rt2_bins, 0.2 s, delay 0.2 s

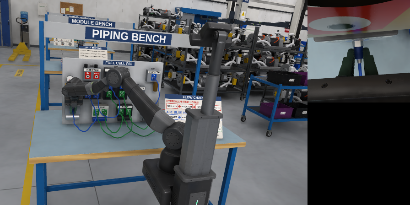R 687 461 118, 39 0 -92, 0 -100 0, 15. Base. Camera -1044 588 753, 89 -35 -30, -34 -93 11

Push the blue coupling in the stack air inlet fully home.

0 126 129 133 127 127 127 185 128 128 128
